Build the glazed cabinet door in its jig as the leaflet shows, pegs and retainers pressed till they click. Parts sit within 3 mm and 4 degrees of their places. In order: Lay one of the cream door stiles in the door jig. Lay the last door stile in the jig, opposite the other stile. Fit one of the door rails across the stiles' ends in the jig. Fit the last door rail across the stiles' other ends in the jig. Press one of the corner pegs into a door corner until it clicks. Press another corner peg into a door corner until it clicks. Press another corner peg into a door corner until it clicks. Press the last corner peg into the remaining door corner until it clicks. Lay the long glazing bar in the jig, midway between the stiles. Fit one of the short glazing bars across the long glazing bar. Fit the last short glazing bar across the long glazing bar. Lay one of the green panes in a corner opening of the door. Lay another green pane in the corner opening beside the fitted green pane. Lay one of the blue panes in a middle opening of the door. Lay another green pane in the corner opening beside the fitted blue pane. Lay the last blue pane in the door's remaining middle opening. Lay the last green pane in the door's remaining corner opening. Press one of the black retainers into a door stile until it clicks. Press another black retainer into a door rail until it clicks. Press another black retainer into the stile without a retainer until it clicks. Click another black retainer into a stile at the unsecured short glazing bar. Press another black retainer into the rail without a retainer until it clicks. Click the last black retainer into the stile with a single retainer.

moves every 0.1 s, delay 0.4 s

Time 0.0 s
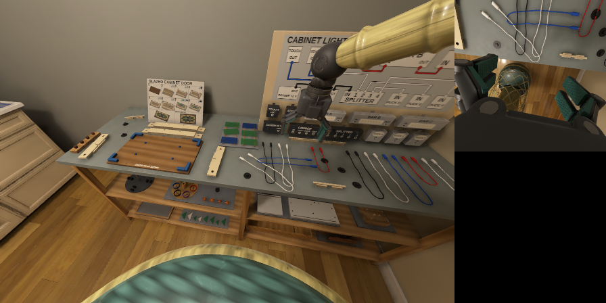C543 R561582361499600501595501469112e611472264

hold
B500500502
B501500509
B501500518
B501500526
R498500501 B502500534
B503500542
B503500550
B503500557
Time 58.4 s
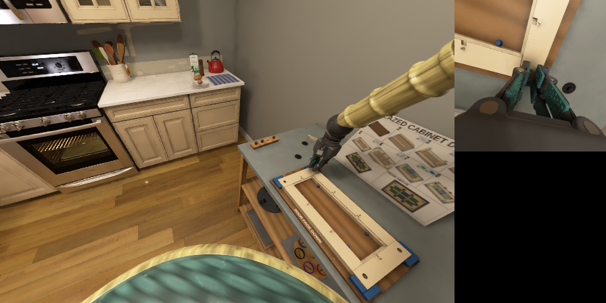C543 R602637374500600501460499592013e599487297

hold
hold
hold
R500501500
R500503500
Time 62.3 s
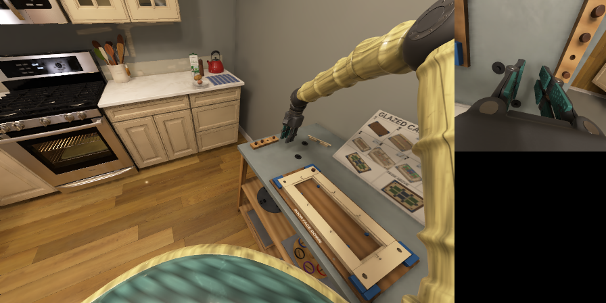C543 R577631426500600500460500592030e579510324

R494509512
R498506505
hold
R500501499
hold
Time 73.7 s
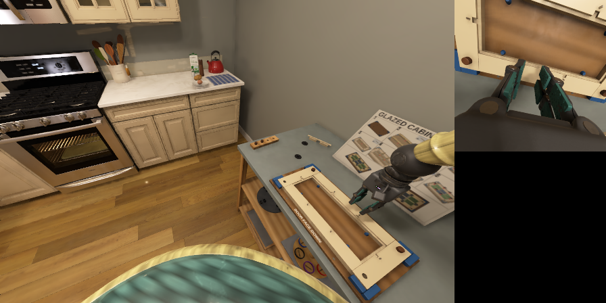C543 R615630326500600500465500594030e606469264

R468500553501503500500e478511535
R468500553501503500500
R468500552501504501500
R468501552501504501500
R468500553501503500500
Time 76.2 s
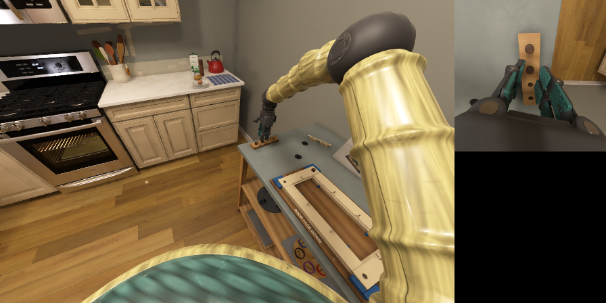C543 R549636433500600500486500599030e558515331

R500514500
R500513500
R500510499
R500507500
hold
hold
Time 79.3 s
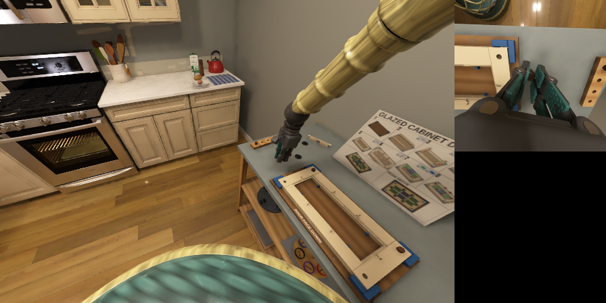C543 R559626371500600501486499599013e566474295

R500511496e500505507
R500505498e500502504
Re499501501
R500500500
hold
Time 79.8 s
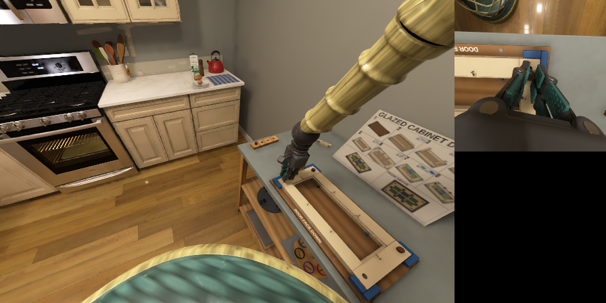C543 R562635357500600500486500599013e567474295

hold
R500502500
R500505500
R500506501
R500505501
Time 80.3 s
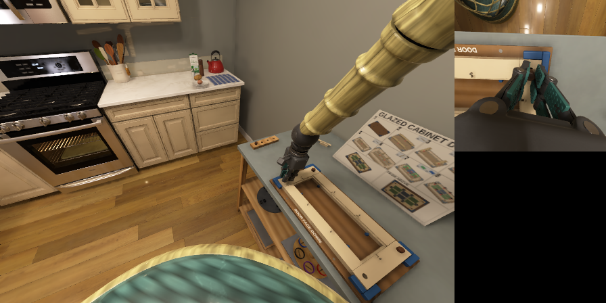C543 R562636357500600500486500599013e567474295

R500505500
R499505499
R499503500
hold
R500500500
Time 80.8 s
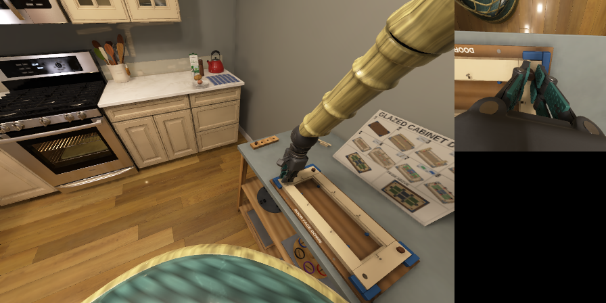C543 R562638357500600500486500599013e567476297

hold
hold
hold
R500501500
R500503500
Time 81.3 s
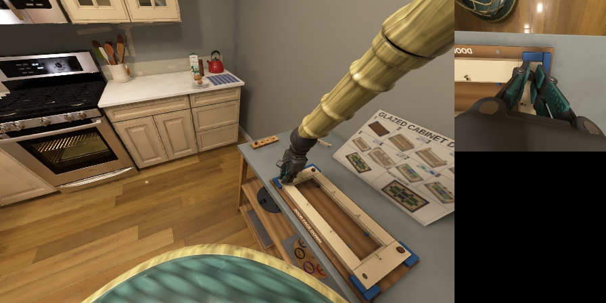C543 R562639357500600500486500599013e567477298

R500505500
R500506500
R500507500
R500508500
R500509500
R500511500
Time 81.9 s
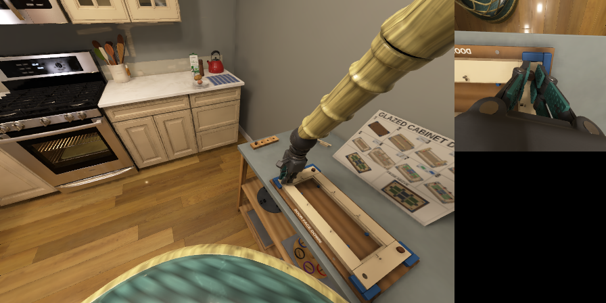C543 R562640357500600500486500599013e567477299

R500508500
R500506500
R500504500
R500502500
R500500500
hold
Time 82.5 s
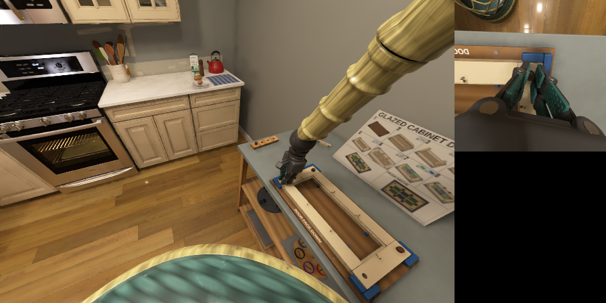C543 R562642357500600501486499599013e567478300

hold
R500500500500500500517
hold
hold
hold
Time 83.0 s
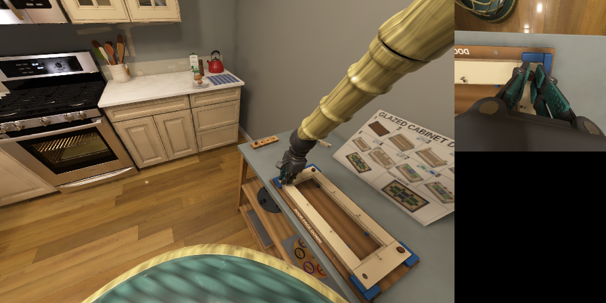C543 R562641357500600500486499599013e567478299

R499496500
R499488501
R497481509
R493478522e495495495
R488481537e492502504
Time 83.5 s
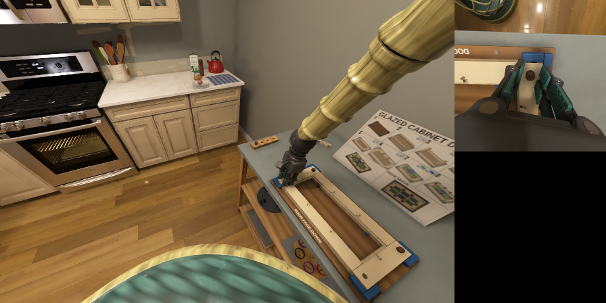C543 R562641357500600500486499599030e567478299

R484487547e491510514
R483494551e490516521
R483498552e490520525
R482500553e490522526
R482500553e489524526
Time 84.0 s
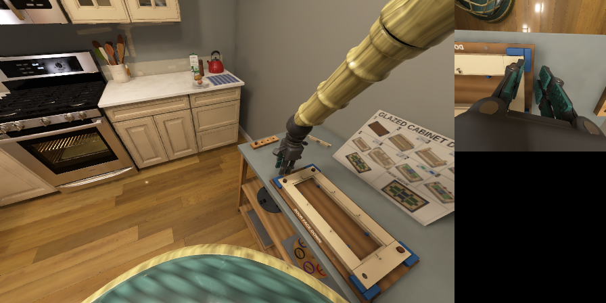C543 R558632369500600500486500599030e566476297

R482501553e489526525
R482501552e489528525
R483502551e489530526
R483504550e489532526
R485507545e490532524
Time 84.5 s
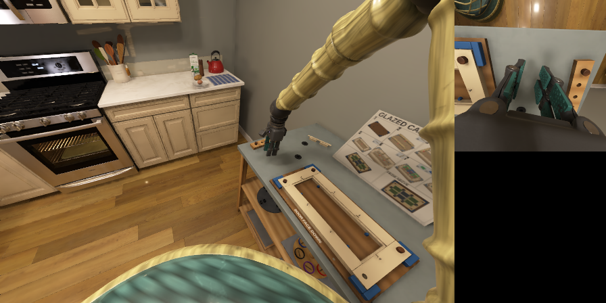C543 R548630400500600500486500599030e559490313

R488509535e492528519
R492510523e494521513
R496510512
R499507505
R500503501
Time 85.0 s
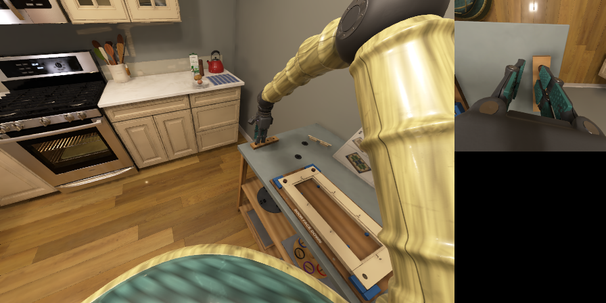C543 R540633423500600499486501599030e554504324

hold
hold
hold
hold
hold
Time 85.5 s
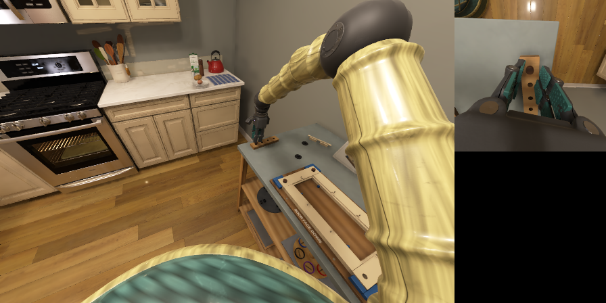C543 R538636428499600500486500599030e552511329

hold
R501505499
R501511499
R501514500
R500513500
R500511500
R500508500
hold
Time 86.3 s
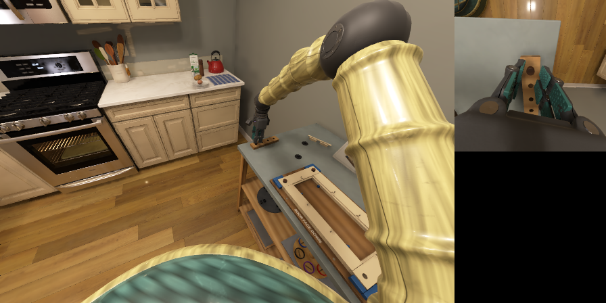C543 R539639428499600500486500599030e552513330

hold
R500499499500500500470
hold
R500500500
hold
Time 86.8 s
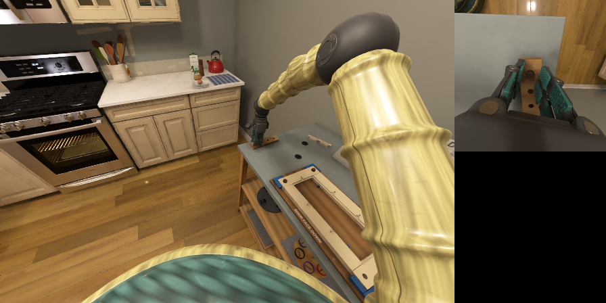C543 R539643428499600500486500599030e552515331

hold
hold
R500493500
R500485500
R500474500
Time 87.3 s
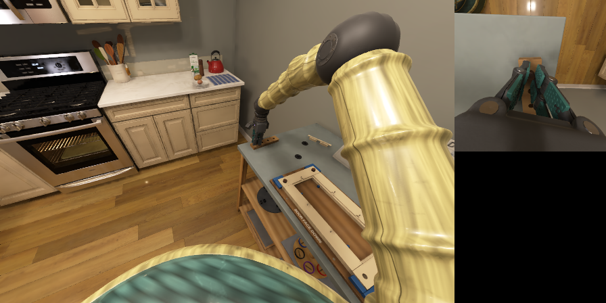C543 R539643428499600500486500599013e553515331

R499468499
R499469500
R500475500
R500483500
R500489499
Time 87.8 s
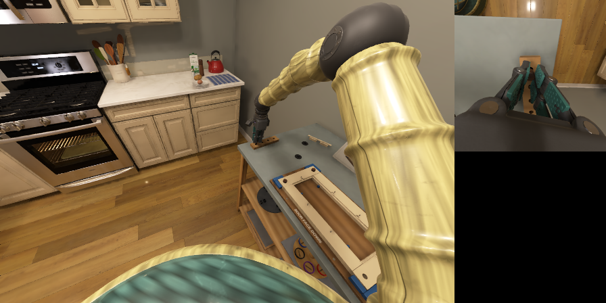C543 R539637428499600500486499599013e553511329

R500495499
hold
hold
B500500499
B500500493
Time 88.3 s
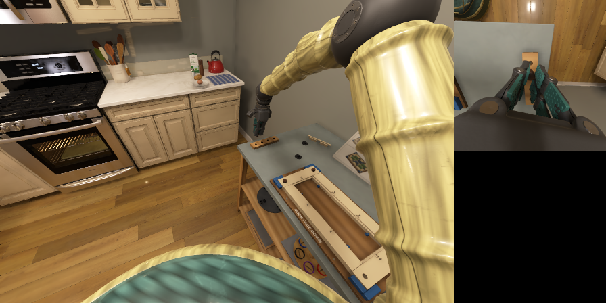C543 R539625428499600500486500599013e553505325

B499500482
B499500470
R503499499 B499500458
B499500447
R502500499500501501500 B498500438
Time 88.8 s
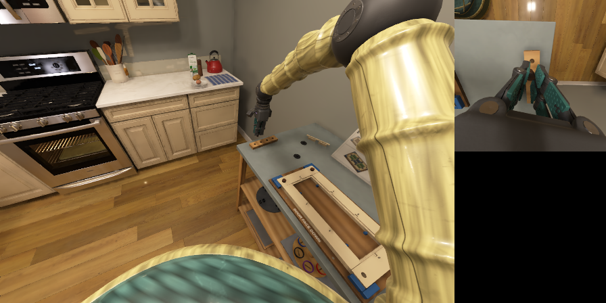C543 R539625428500600500486500599013e553505325

B498500432
B498500426
R500499500 B497500423
B497500423
R500499499 B498500426
